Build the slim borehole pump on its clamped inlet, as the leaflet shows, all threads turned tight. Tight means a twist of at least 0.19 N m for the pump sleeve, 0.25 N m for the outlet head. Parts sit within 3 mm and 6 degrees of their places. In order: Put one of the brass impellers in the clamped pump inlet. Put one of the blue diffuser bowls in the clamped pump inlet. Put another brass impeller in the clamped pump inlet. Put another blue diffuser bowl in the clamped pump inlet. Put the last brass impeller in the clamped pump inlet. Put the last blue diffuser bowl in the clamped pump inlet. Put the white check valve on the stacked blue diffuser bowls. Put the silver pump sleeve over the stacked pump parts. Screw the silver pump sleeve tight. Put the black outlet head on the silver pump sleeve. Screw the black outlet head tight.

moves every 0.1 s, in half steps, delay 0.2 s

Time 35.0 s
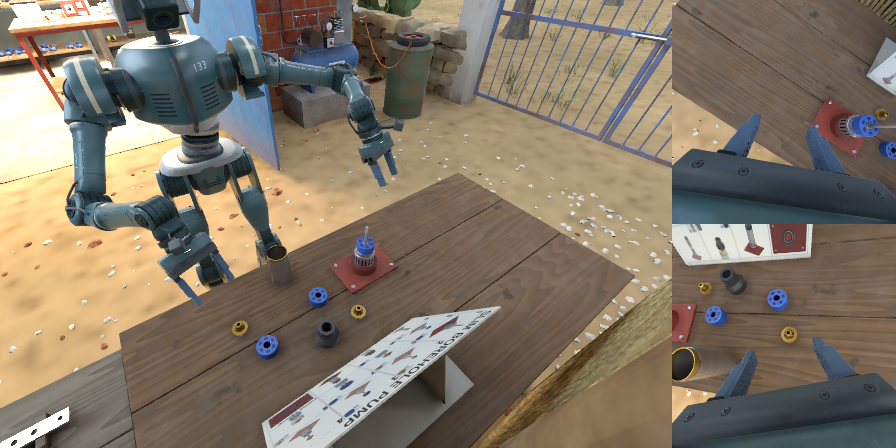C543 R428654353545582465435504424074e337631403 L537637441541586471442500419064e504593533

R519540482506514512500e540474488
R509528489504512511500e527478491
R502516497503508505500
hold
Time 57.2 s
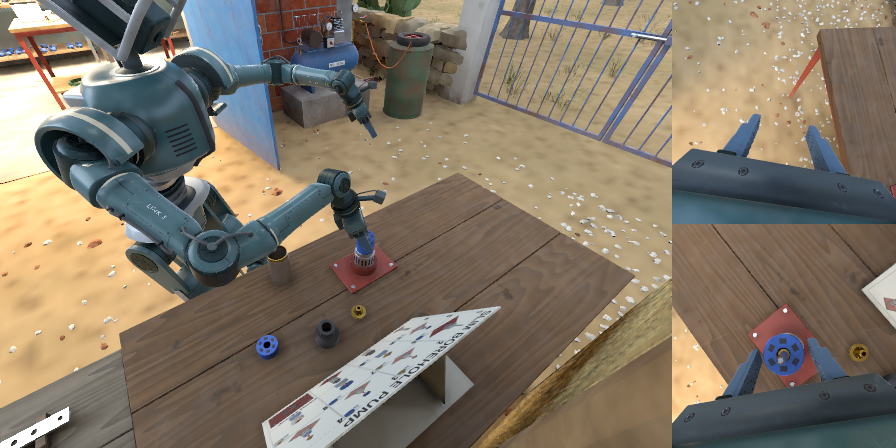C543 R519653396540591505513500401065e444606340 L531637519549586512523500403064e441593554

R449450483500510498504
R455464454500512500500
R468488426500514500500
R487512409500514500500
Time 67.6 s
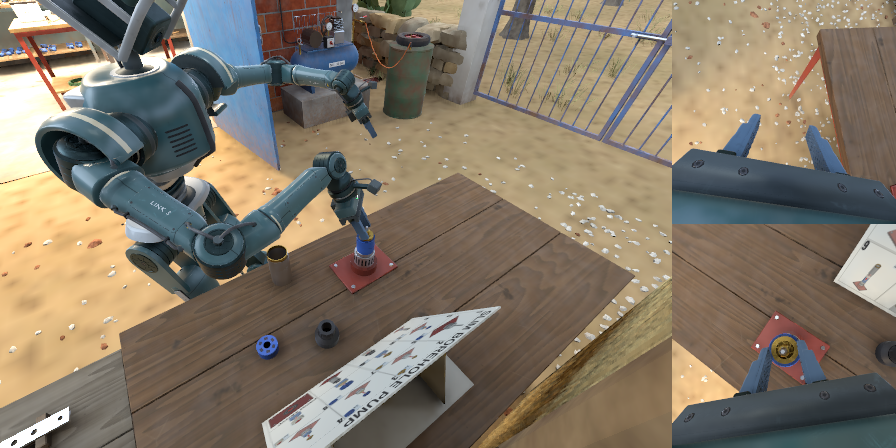C543 R517645395543590492482500402041e446604343 L531637519549586512523500403064e441593554

R420496464500512502500
R425514440502512504511e450508435
R430526426502512504500e440506427
R434530422500510504500
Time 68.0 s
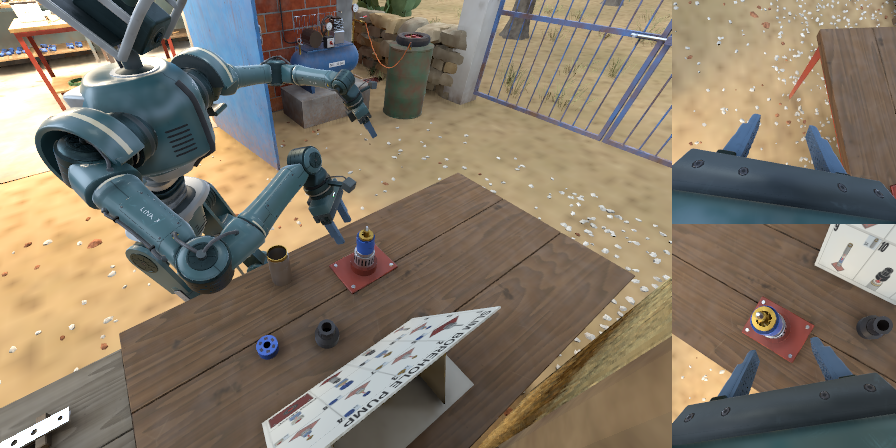C543 R501642391542590489475500403075e441605335 L531637519549586511523500403064e441593554

R438532421500510502500
R437532419500512502500
R437532419500512504500
R438530421500510504503
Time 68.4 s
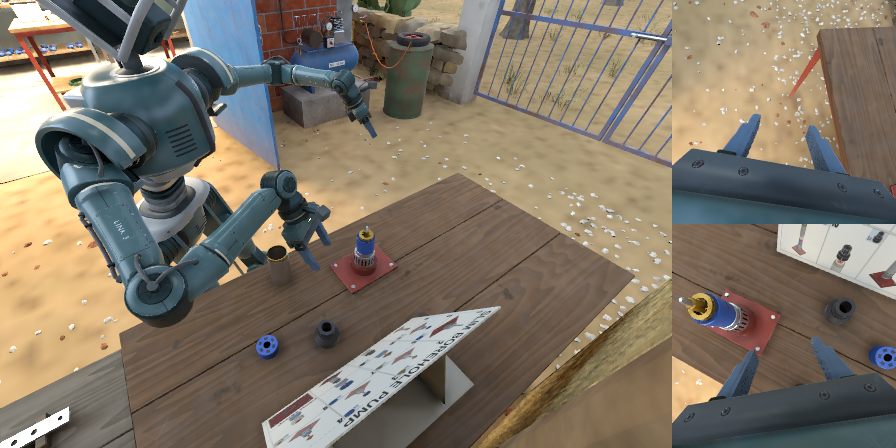C543 R487648374540591487468501405075e427607321 L531637519549586511523500403064e441593554

R438530421500510502500
R438530421500510502503
R438530421500510502500
R440530423502510502500
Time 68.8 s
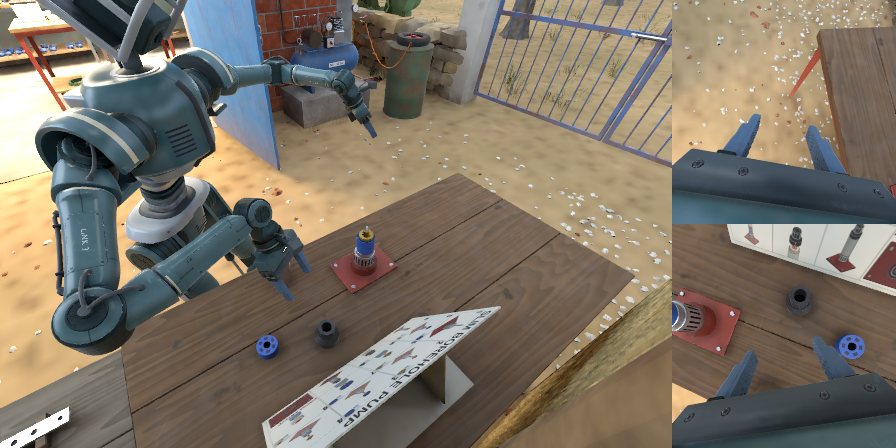C543 R474655357537592484461500408079e409605309 L531637519549586511523500403064e441593554

R444528429502510502500
R448528435500508502500
R457526446500506502500
R466524458500506502500
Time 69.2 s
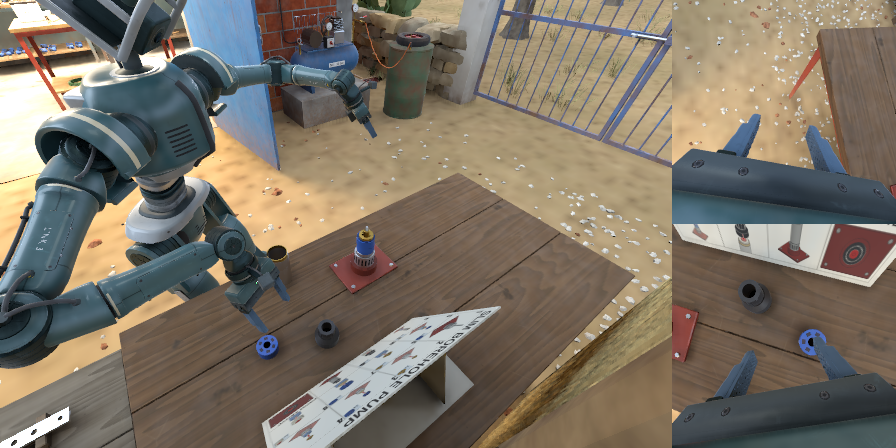C543 R461661342535592483454501411079e390597301 L531637519549586511523500403064e441593554

R478522471500506502500
R487520483500506502500
R494514492
hold
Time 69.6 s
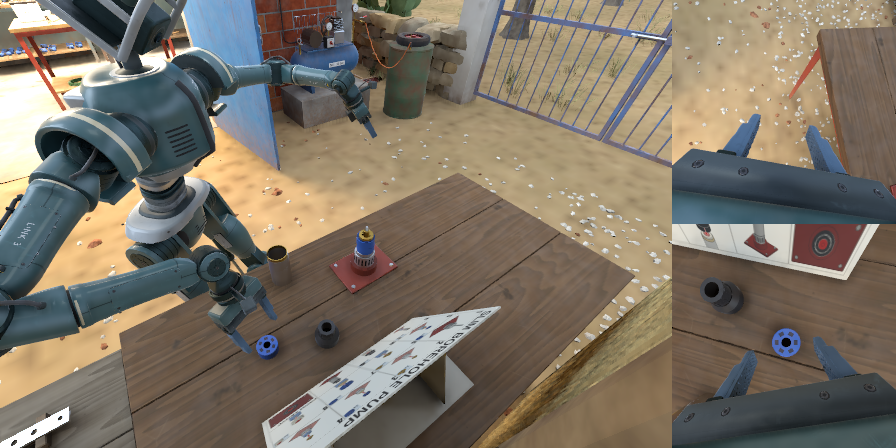C543 R455666334533593481451500413079e381592300 L531637519549586512523500403064e441593554

hold
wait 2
R506510500
R510522497500500500494
R514536497
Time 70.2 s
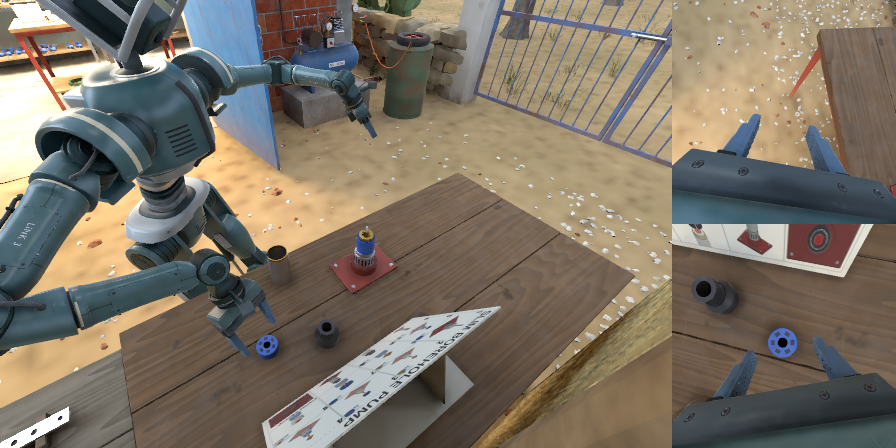C543 R455667333532593481450500414079e381592300 L531637519549586512523500403064e441593554

R514542497500500500493
R510542497
R504536498e510512503
R500528500e510508503
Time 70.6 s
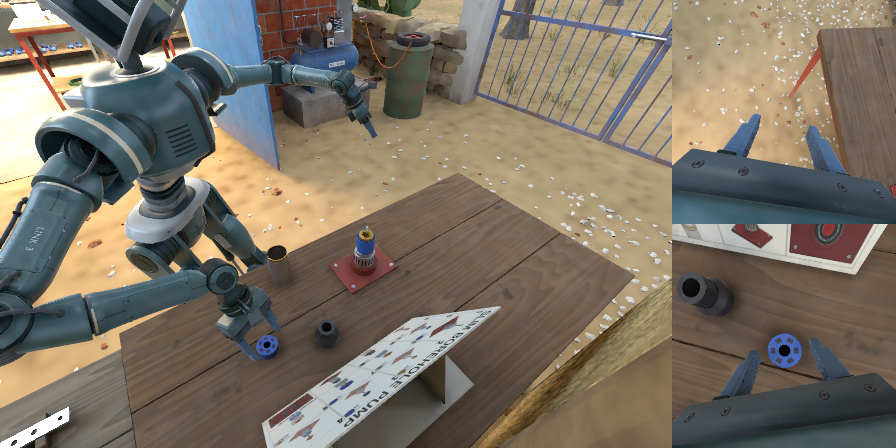C543 R457675332532593481450500414070e383596301 L531637519549586512523500403064e441593554

R500518500e504506502
Re504504502
R500502500
hold
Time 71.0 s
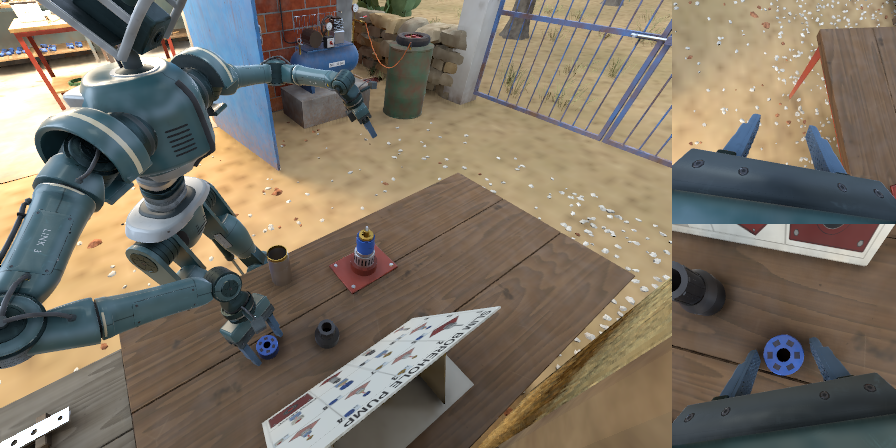C543 R458680332532593481450500414070e385598301 L531637519549586512523500403064e441593554

R500500500500500500473
hold
hold
hold
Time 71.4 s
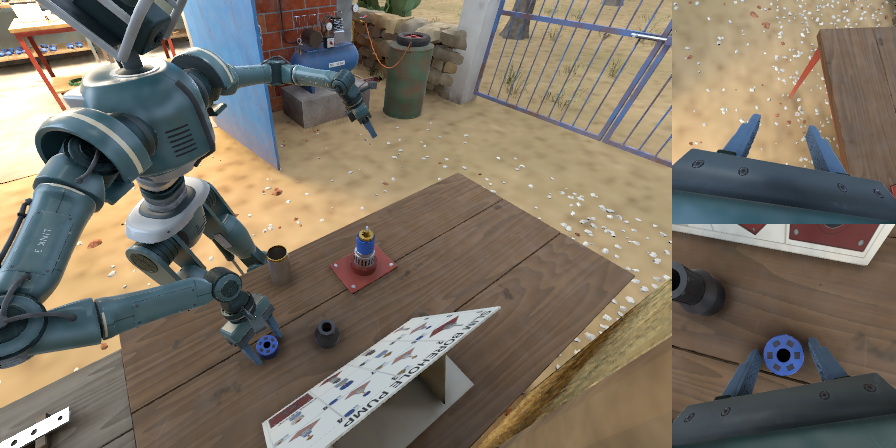C543 R458680332532593481450500414062e385598301 L531637519549586512523500403064e441593554

hold
hold
hold
R500500500500500500490
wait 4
R504480506500494500500
R511460513500488500500
R526446531500482500500
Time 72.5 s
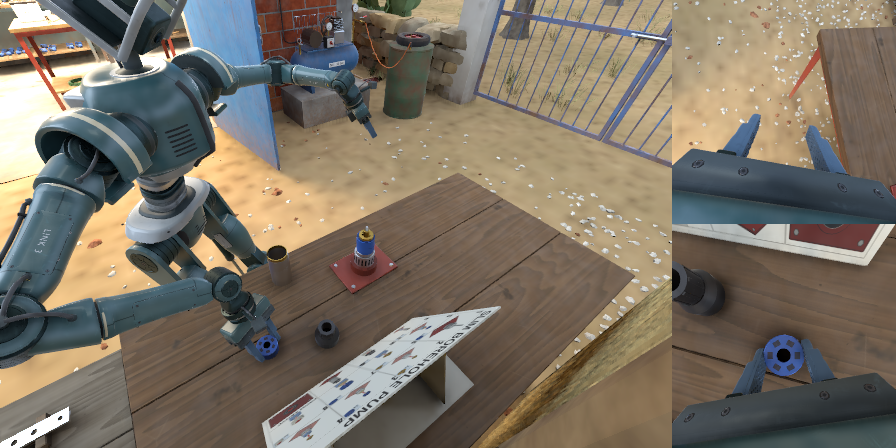C543 R458680332532593481450500414049e385598301 L531637519549586512523500403064e441593554

R543442550500480500500
R556446565500480500500
R562450573500482500500
R564454577500480500500
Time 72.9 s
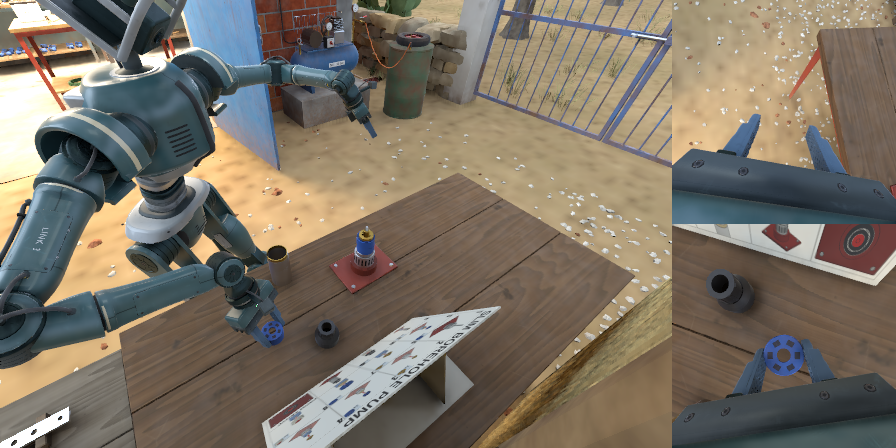C543 R463670338534593485460500408049e388597301 L531637519549586512523500403064e441593554

R566454576500478500500e584516529
R566454576500478500500
R566454576500478500500
R566454578500478500500
